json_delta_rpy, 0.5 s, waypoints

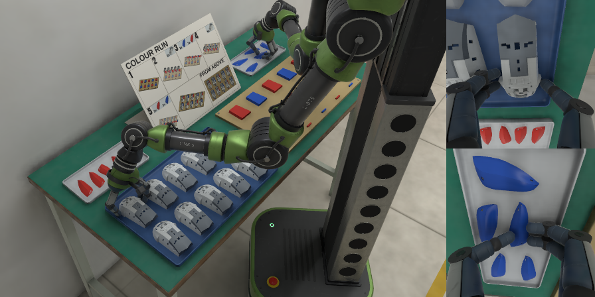R 231 -597 0, 3 -3 -100, -90 44 -4, 16, tips 0 -17 129, 12 17 131, -12 16 131. L 610 223 16, -3 2 -100, 69 73 0, 67, tips 0 42 145, 12 -42 147, -12 -41 147. Base. Camera 292 1016 1050, 4 -71 -70, -100 -6 0

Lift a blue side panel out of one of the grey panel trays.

{"right": {"position": {"x": -5.8, "y": 0.4, "z": -2.5}, "rotation": {"roll": 0.5, "pitch": 0.0, "yaw": 27.9}, "thumb": {"thumb_x": 0.0, "thumb_y": -0.5, "thumb_z": 1.5}, "index": {"index_x": 0.0, "index_y": -0.2, "index_z": 0.3}, "middle": {"middle_x": 0.0, "middle_y": 0.3, "middle_z": 0.2}}, "left": {"position": {"x": -0.1, "y": -0.1, "z": -0.1}, "rotation": {"roll": 0.1, "pitch": 0.6, "yaw": 0.0}, "thumb": {"thumb_x": 0.0, "thumb_y": 0.3, "thumb_z": 0.0}, "index": {"index_x": 0.0, "index_y": -0.4, "index_z": 0.0}, "middle": {"middle_x": 0.0, "middle_y": -0.4, "middle_z": 0.0}}, "base": {"forward": 0.4, "left": -0.1, "turn_left": 0.0}}
